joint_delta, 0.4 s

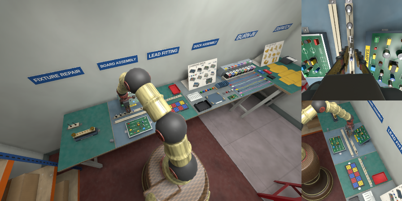R joints -11 32 29 81 0 38 -75, 646 120 869, 0 -1 -100, 100 -6 0, 21. Torso joints 261. Base. Camera 47 161 1745, 55 -27 -79, -43 -90 0

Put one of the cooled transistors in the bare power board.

R499508502496499494506500 B500500500
